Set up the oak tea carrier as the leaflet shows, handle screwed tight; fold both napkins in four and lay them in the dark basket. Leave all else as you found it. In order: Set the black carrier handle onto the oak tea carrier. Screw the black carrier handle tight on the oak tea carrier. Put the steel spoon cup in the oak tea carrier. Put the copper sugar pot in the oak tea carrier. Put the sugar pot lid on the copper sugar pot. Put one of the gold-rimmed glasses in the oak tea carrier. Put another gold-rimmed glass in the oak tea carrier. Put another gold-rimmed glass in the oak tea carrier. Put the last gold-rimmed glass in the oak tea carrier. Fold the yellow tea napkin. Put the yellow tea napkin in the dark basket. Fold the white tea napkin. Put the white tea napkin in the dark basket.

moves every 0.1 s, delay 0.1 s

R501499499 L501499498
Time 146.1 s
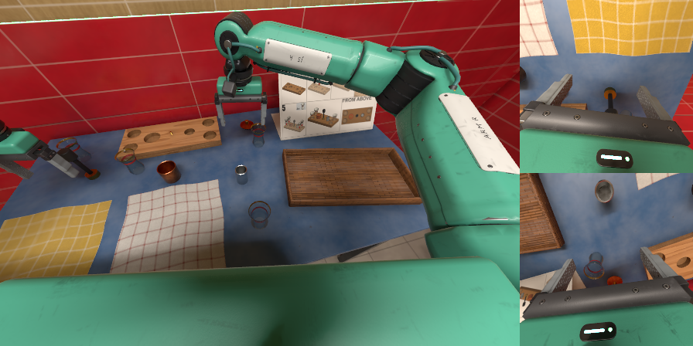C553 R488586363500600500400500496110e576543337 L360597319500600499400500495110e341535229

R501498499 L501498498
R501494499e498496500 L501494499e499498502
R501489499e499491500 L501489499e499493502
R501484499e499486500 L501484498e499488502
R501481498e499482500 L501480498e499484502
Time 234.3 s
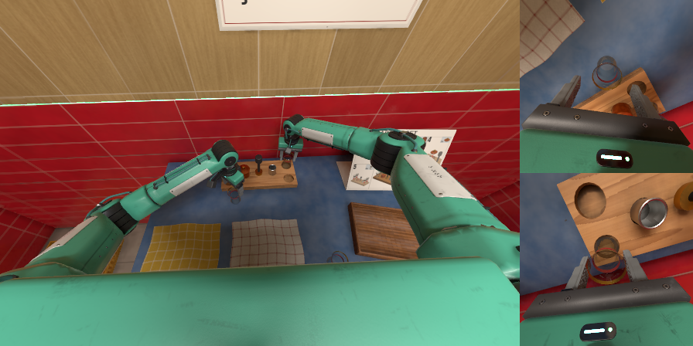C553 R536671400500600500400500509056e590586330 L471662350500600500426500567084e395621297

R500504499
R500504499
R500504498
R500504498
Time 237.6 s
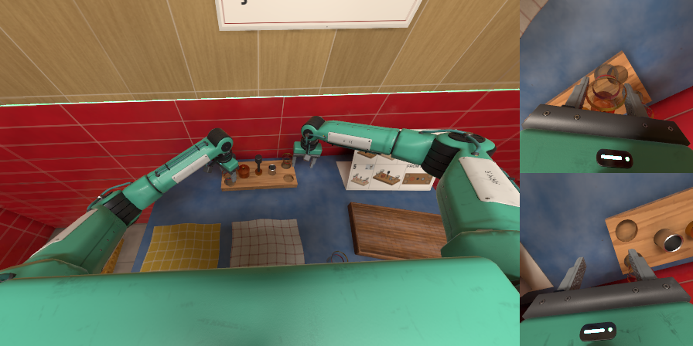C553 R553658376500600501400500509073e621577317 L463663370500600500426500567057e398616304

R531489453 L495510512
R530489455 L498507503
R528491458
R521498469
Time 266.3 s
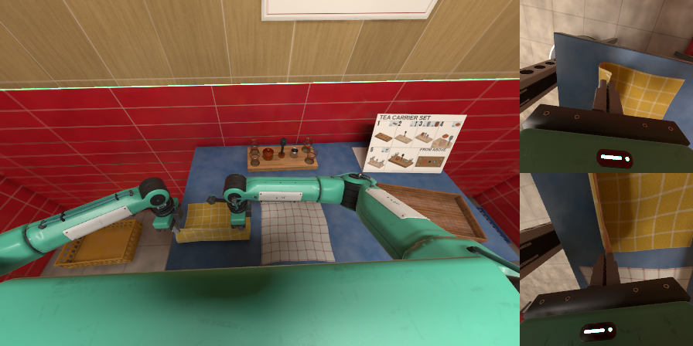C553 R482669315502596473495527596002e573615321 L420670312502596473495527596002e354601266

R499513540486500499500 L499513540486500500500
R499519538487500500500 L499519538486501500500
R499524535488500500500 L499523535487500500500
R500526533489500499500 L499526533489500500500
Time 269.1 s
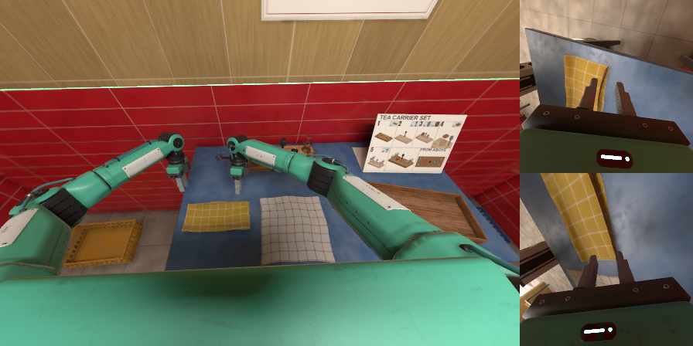C553 R475673352493587451513549586030e553608324 L413667354502593463496537593030e368599291

R489502489505517499500 L487481503518500501500
R490501490506517499500 L486480502519500501500
R490501490506517498500 L486480502517500501500
R490500490506516498500 L488481502514500500500
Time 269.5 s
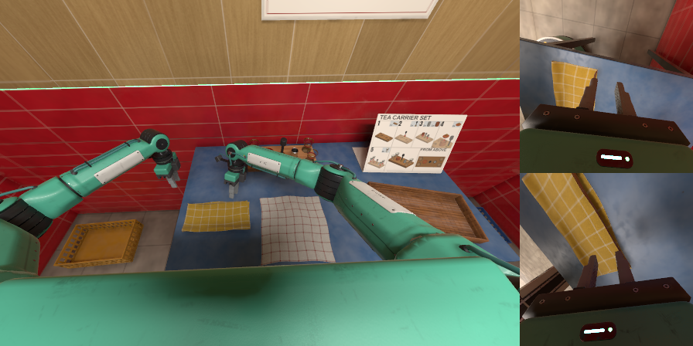C553 R470674348484591462536541584030e559612322 L406659355500599489495511599030e358593280

R491501491505516497500 L492487501509500500500
R491502492505517497500 L496494500
R491501492505517497500 L500498500501500500500
R492501491505516496500
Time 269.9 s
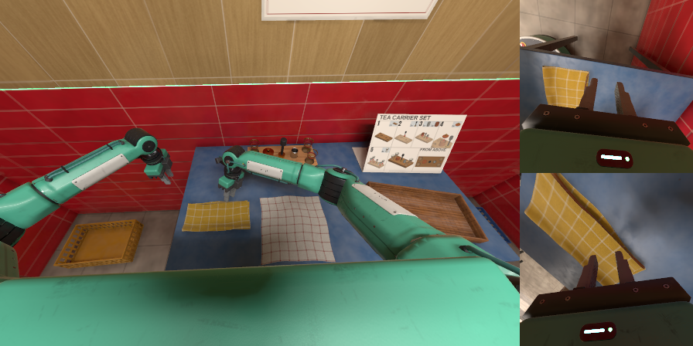C553 R465675345481595474557533575030e561614321 L403655356500600500496500600030e355592277

R492500491505516496500
R491500490505516496500
R491500490504517495500
R492501490504517495500
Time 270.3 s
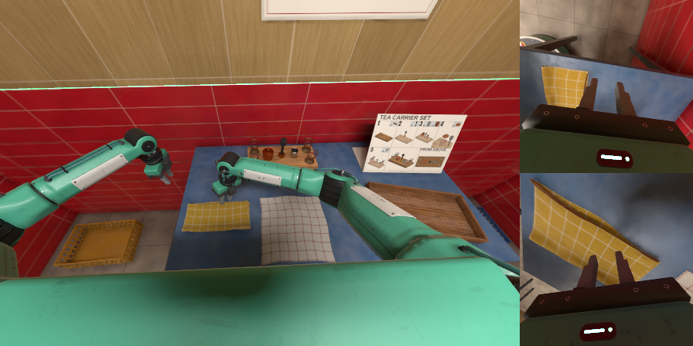C553 R461675341482597485576523561030e559615320 L403655356500600500495500600030e355591277

R493501490504516495500
R492501490503516495500
R492500490503517494500
R492500490503517494500
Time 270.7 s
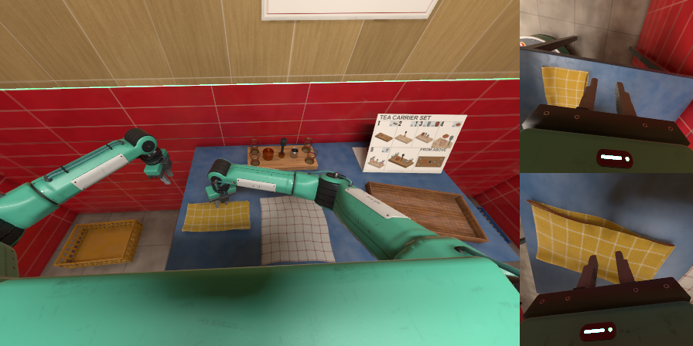C553 R457676338487599494590514541030e554617319 L403655356500600500495500600030e355592277

R491500488502516494500e480505493
R492501488501516494500
R491501487501516494500
R491500488501515494500
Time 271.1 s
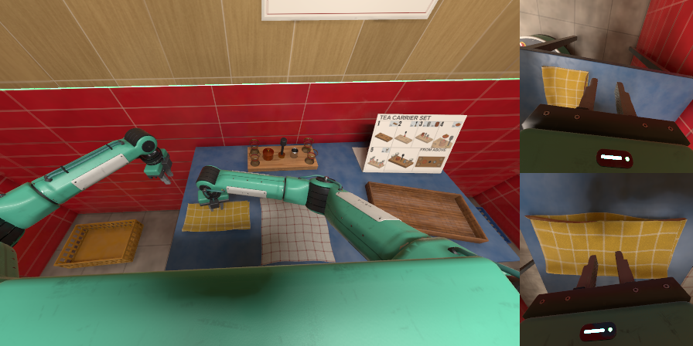C553 R454677333496600499598505517030e546619316 L403655356500600500495500600030e355592277

R494499491501511496500
R498499495
hold
hold
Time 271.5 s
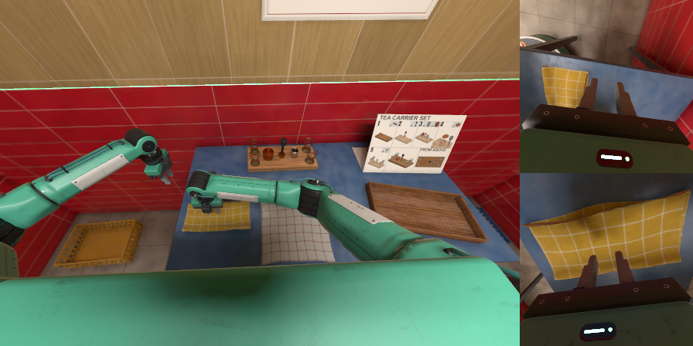C553 R451677330500600500600500505030e543619315 L403655357500600500495500600030e355592277

hold
R502506500500500500530
R504514501
R505520502500499500500
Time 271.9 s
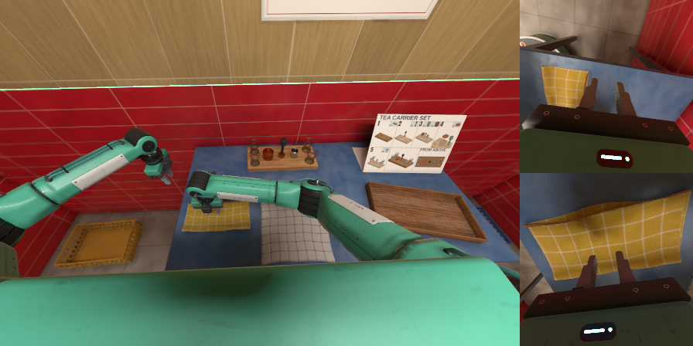C553 R451679331500600500600500505053e543620314 L403655357500600500495500600030e355592277

R505521503
R504519502
R503515500
R502510499
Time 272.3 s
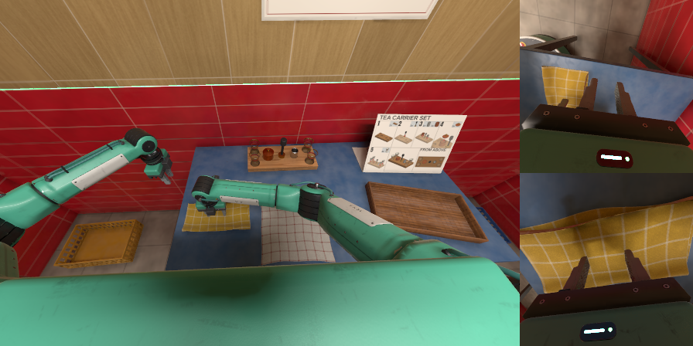C553 R453688332500600500600500506060e543622312 L403655356500600500495500600030e355592277

R501506499
hold
hold
hold
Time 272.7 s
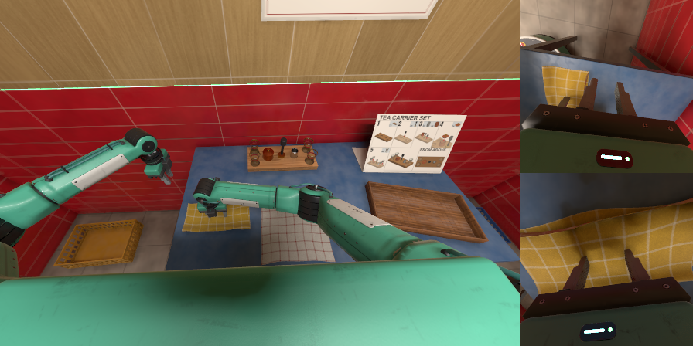C553 R453690332500600500600500506060e543622312 L403655357500600500495500600030e355592277

R501502499500499500490
R501502499500499500490
R501502499500500500490
hold
hold
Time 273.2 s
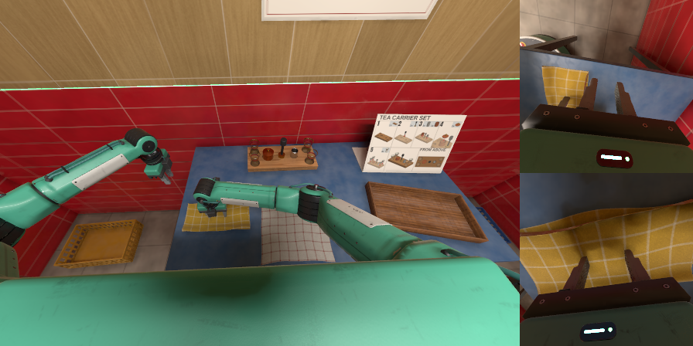C553 R453690332500600500600500507053e542622312 L403655357500600500495500600030e355592277

R501502499500500500490
R502502499500500500490
R502502499500500500490
R502502499500500500490
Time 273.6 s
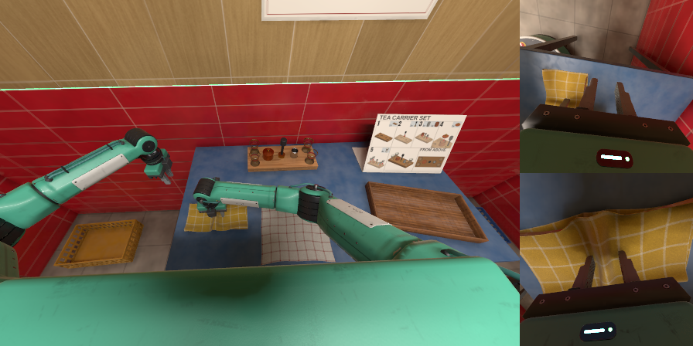C553 R453690332500600500600500507032e543622312 L403655357500600500495500600030e355592277

R501502499500500500490
R501502499500500500490
R501502499500500500490
R502502499500501500490
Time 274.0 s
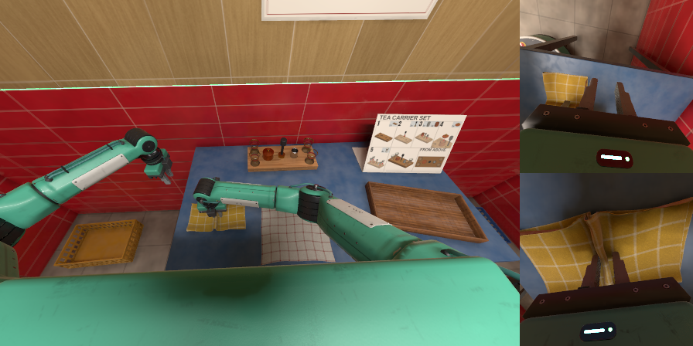C553 R453690332500600500600500507013e542622312 L403655357500600500495500600030e355592277

R502502499500501500494
R501502499500500500494
R501502499500500500495
R501496498500500500495
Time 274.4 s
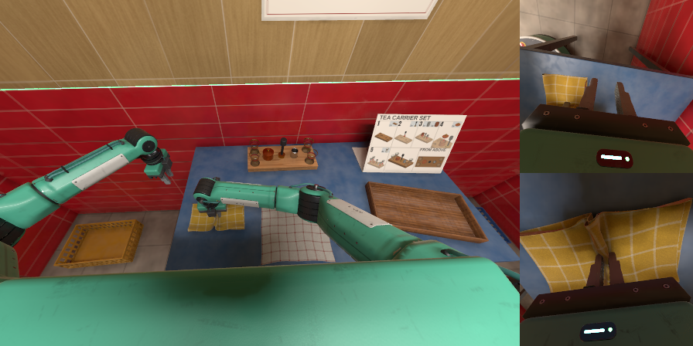C553 R453690332500600500600500506009e542622312 L403655357500600500495500600030e355592277

R502487498500500500495
R501471499
R501457499
R501448499
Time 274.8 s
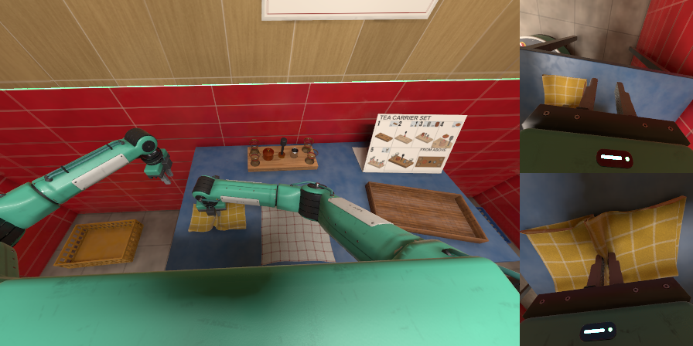C553 R453681332500600500600500506007e544619315 L403655356500600500495500600030e355592277

R501445499
R502444499e498483512
R503444499e498483511
R513450499e508478516
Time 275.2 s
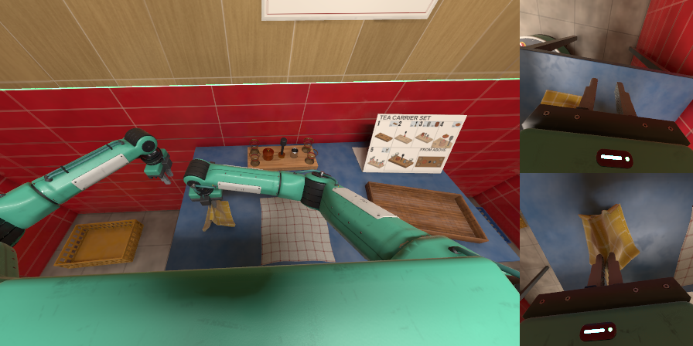C553 R453658332500600500600500506007e545612321 L403655356500600500495500600030e355592277

R530461499500501500500e527468524
R545475500e543471522
R554488501499502500500e550485511
R557497500 Le502504501
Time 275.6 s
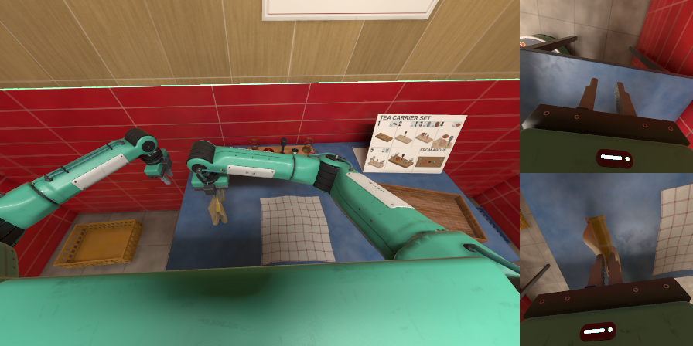C553 R467644332500600501600500505007e561602328 L403655356500600500495500600030e355591277

R557499499499501499500
R557499499499501499500
R557500500499502499500
R558500500500502500500
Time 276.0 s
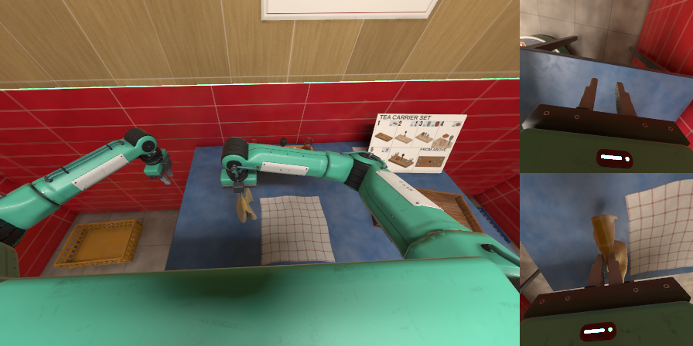C553 R490643332500600500600500503007e584602326 L403655356500600500495500600030e355592277

R557499500
R557499500500501500500
R557499499499502499500
R556499499
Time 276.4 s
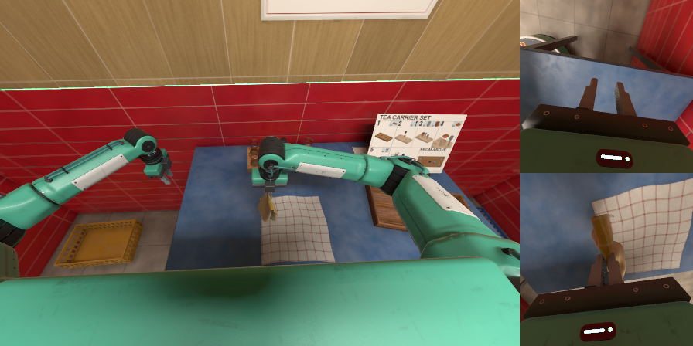C553 R514643333500600500600500501007e608599318 L403655356500600500495500600030e355592276

R556499500500502500500
R556499500
R556498500500502500500
R556498500
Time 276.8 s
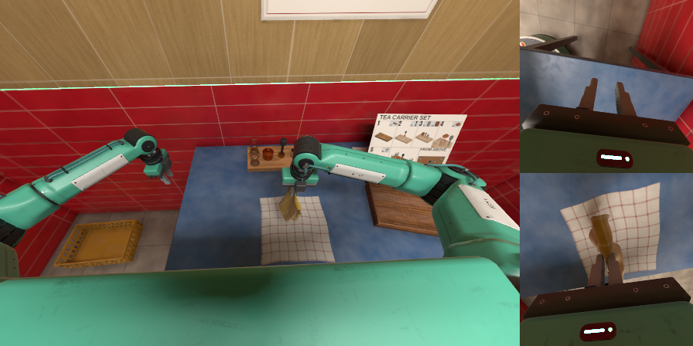C553 R538642333500600500600500498007e629594305 L403655356500600500495500600030e355592277

R556498500500502500500
R556498500500502500500
R555499499
R555499500500502499500
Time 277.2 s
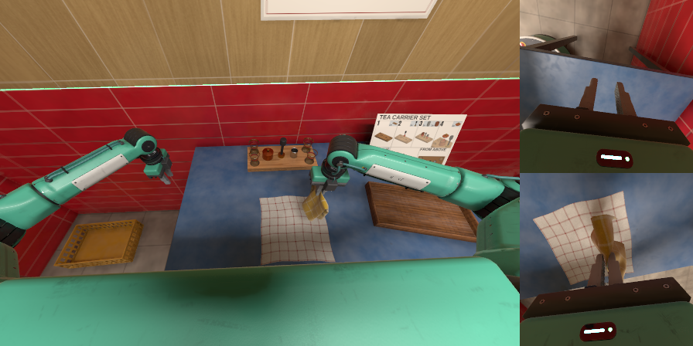C553 R561642333500600500600500496007e645585288 L403655357500600500495500600030e354592277

R556498501
R556498500500502500500
R555498500500502500500
R543499499
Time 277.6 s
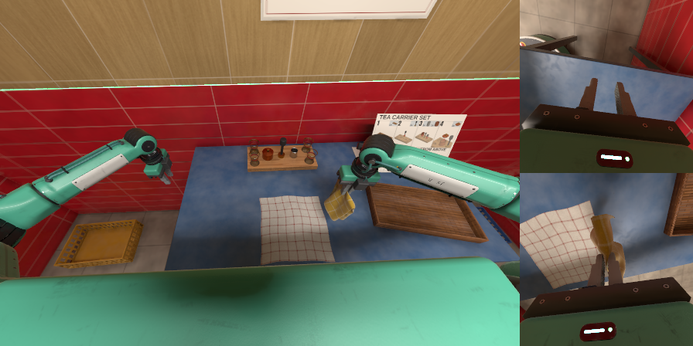C553 R585641334500600500600500493007e655575271 L403655357500600500495500600030e354592277

R521499499
hold
hold
hold
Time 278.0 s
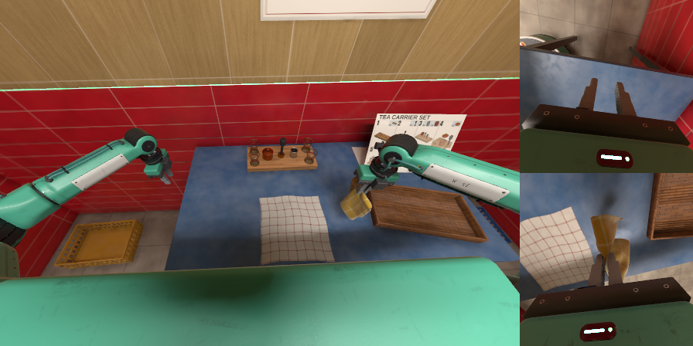C553 R594641334500600500600500492007e657573268 L403655357500600500495500600030e354592277

hold
hold
R499499498
hold
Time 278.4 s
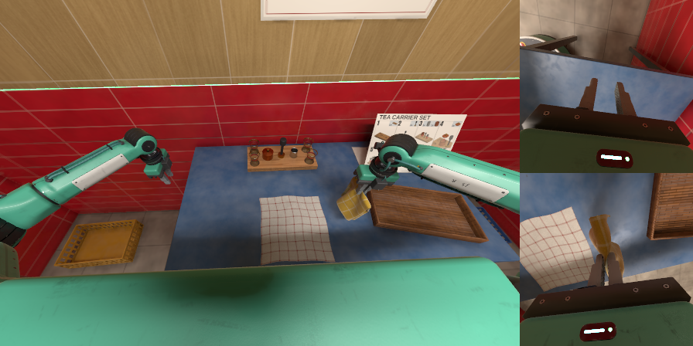C553 R594641334501600500600499492007e657573268 L403655357500600500495500600030e354592277

hold
hold
hold
R523499499500501500500
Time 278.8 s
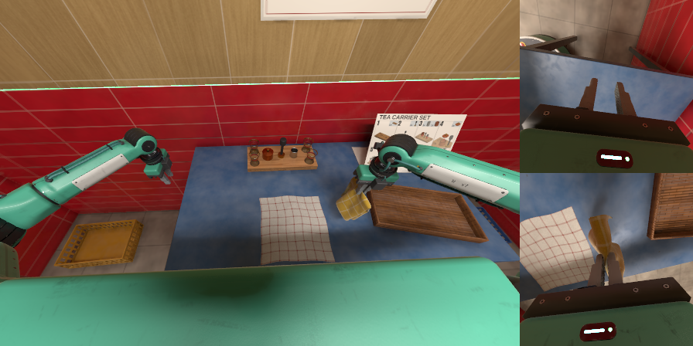C553 R593641334501600500600499492007e657573268 L403655357500600500495500600030e354592277

R546498499501502500500
R557498499
R557498499500502500500
R556498500
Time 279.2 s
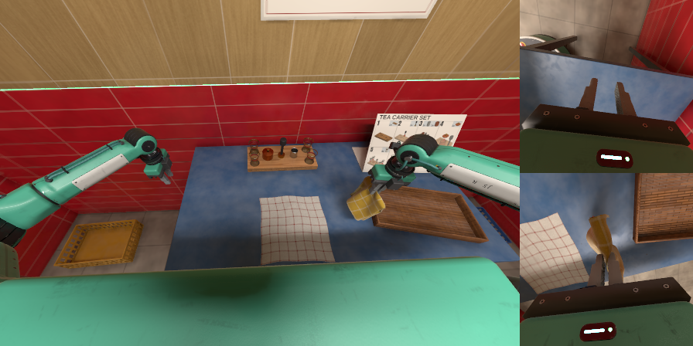C553 R612641334500600500600500490007e660565256 L403655357500600500495500600030e354592277

R555498500500502500500
R555499500
R555498500501501499500
R555497500501502499500
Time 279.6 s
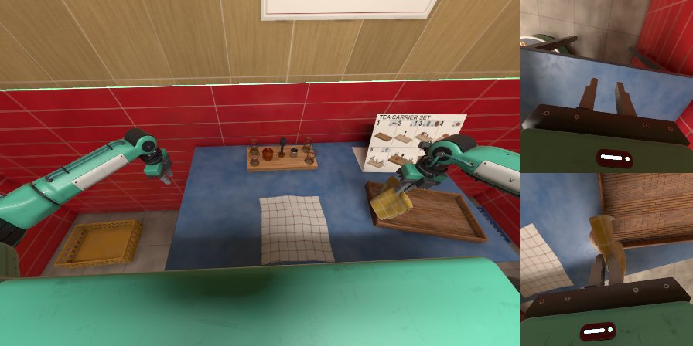C553 R636640334500600499599500488007e662559248 L403655357500600500495500600030e354592277

R556498499
R555498499500501500500
R555498500500501500500
R554498500500502499500
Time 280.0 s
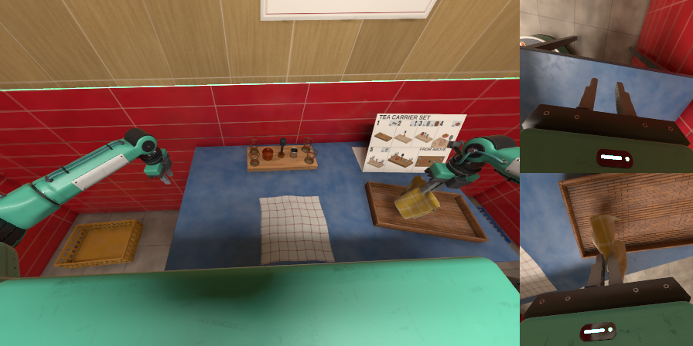C553 R659640335500600500599500486007e662557246 L403655357500600500495500600030e354592277

R554498500
R552499500500501498500
R549503500500500497500
R537518499500500493500
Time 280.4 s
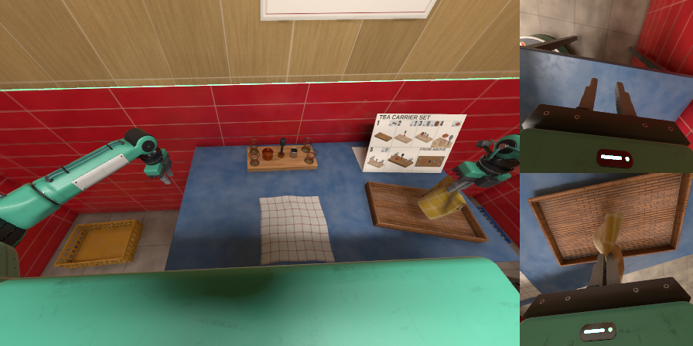C553 R683640335501600499599499484003e662559249 L403655357500600500495500600030e354592277

R523534500499500489500
R503542501498500487500
R486542502498501487500
R473532503498500488500e497512512
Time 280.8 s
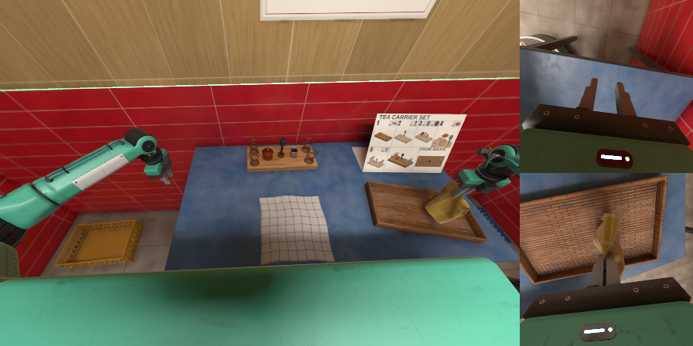C553 R690654336515599497598485484003e660566254 L403655357500600500495500600030e354592277

R468520504499500489500e497509511
R468514505499500490500e497509512
R470514503498500491500
R471514505499500492500
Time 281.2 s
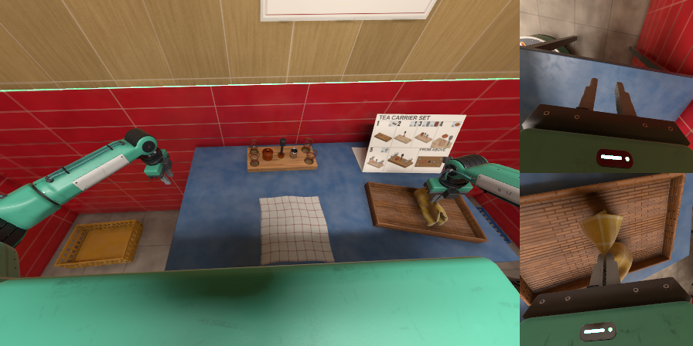C553 R678664338530595495594469485003e660569259 L403655357500600500495500600030e354592277

R471516503499501492500
R471516503498500492500
R472515503498500491500
R472516504499500492500
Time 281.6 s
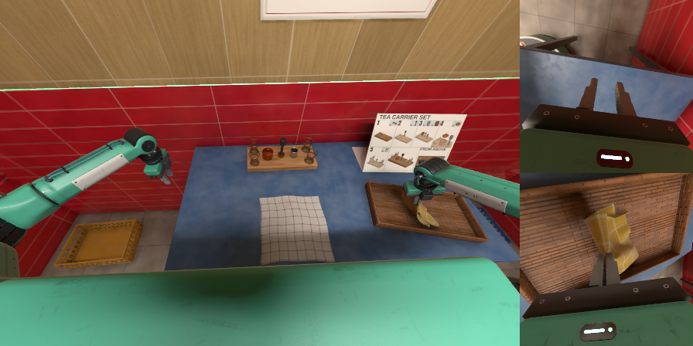C553 R666671340542591493589458485003e657576265 L403655357500600500495500600030e354592277

R473516504499500492500
R473516503499500493500
R473516503499500493500
R477514503499500494500
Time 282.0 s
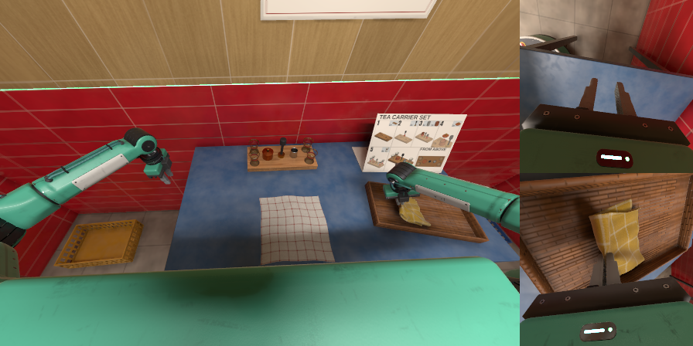C553 R654678342552585491584448486003e653584272 L403655357500600500495500600030e354592277

R482510502499500496500
R490505501
hold
hold
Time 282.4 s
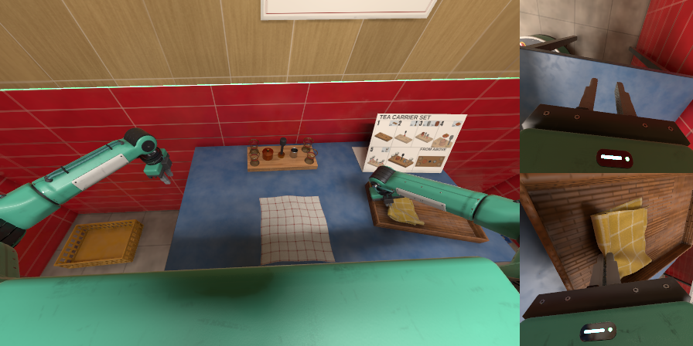C553 R648682343556582490581443486003e650588276 L403655357500600500495500600030e354592277

hold
hold
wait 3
R499499500500500500531 L509501493
L519503485
